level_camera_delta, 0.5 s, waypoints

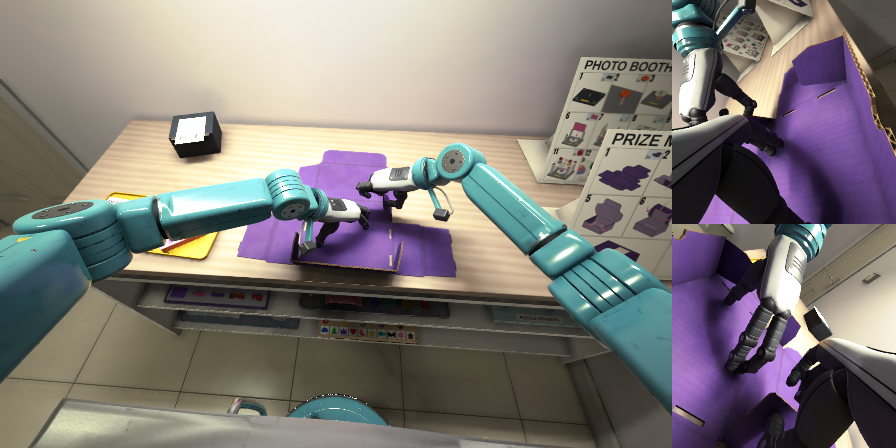R 103 521 444, -12 97 23, -94 -18 28, 24, tips 17 20 106, 17 74 107, 6 43 75. L 16 549 368, 0 100 9, -90 4 -43, 96, tips 16 16 121, 21 -106 124, 4 -105 125. Base. Head 5 54. Camera 563, 0 81 58, 100 0 0

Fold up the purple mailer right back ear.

R474519502508495525501t500499501i500500500m500500500 L498519496499501499495t502489503i500500500m502502501 E500500
